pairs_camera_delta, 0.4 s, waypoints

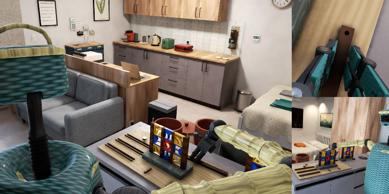R 272 326 1355, -37 74 56, 63 -24 74, 23. Base. Camera 821, 4 -93 -36

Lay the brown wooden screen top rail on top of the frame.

position x=+1 y=-141 z=-56 rotation rx=+0.3 ry=+1.1 rz=+0.5 grip=-23 | base forward=+0 left=+0 turn_left=+0.0
